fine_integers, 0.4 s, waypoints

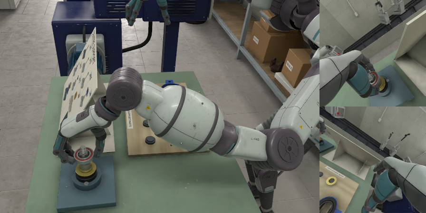R 694 -84 1198, 0 0 -100, 100 0 0, 119, tips 21 -14 152, 30 130 154, 6 130 155. L 933 433 1031, 1 2 -100, -100 -2 -1, 47, tips 21 -22 153, 30 -89 155, 5 -89 154. Base. Camera 842 1037 1658, -15 -78 -61, -99 14 5
69354,-8449,119824,-22213,-22207,3,11900,2125,-1361,15190,2996,12959,15360,572,13026,15451,93274,43274,103115,-22342,21847,125,4712,2118,-2196,15298,2968,-8949,15453,546,-8948,15415,0,0,0

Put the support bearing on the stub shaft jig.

69319,-8468,119803,-22214,-22208,2,11900,2124,-1353,15192,2996,12954,15362,572,13022,15453,93247,43295,100325,-22338,21840,84,3237,2235,-3552,15102,2921,-7887,15254,573,-8538,15315,-10,0,-2
